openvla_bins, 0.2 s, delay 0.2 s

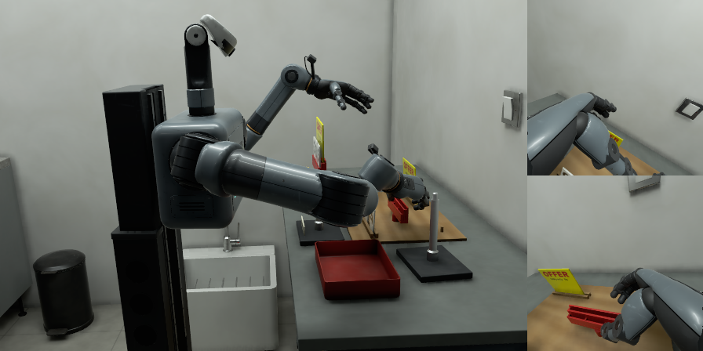R 391 60 1396, 4 46 89, 100 -3 -3, 46, tips 17 15 124, 26 78 125, 6 78 124, -15 78 121. L 285 -219 1540, 55 67 -49, -78 19 -60, 96, tips 17 13 122, 29 -106 124, 6 -107 125, -18 -107 121. Base. Camera 1384, -5 -97 -26

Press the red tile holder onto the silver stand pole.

129 136 145 129 128 127 95 128 128 128 128 128 128 128 127 128 128 127 128 128 128 128 128 128 128 255 128 128 128 128 128 128 128 128 128 128 128 128 128 128 128
